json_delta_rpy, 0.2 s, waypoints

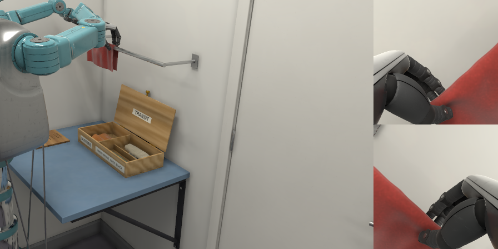R 667 2 1326, 33 -10 -94, 90 -26 34, 15, tips 16 28 125, 22 59 126, 5 59 126. L 728 182 1328, 31 -13 -94, -87 35 -34, 17, tips 15 -28 125, 22 -60 126, 5 -60 126. Base. Camera -800 -1154 1675, 83 42 -36, 48 -87 9

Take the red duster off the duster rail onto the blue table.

{"right": {"position": {"x": -3.6, "y": 1.9, "z": 5.5}, "rotation": {"roll": 0.0, "pitch": -0.2, "yaw": 0.1}, "grip": 0.00, "thumb": {"thumb_x": 1.0, "thumb_y": 20.3, "thumb_z": -6.1}, "index": {"index_x": -1.9, "index_y": -15.2, "index_z": -5.8}, "middle": {"middle_x": 0.1, "middle_y": -6.9, "middle_z": -2.6}}, "left": {"position": {"x": -2.5, "y": 0.8, "z": 5.5}, "rotation": {"roll": -0.1, "pitch": -0.3, "yaw": 0.0}, "grip": 0.03, "thumb": {"thumb_x": 1.6, "thumb_y": -21.3, "thumb_z": -6.3}, "index": {"index_x": -1.0, "index_y": 12.4, "index_z": -4.5}, "middle": {"middle_x": 0.2, "middle_y": 8.5, "middle_z": -3.7}}, "base": {"forward": -0.1, "left": 0.1, "turn_left": 0.0}}
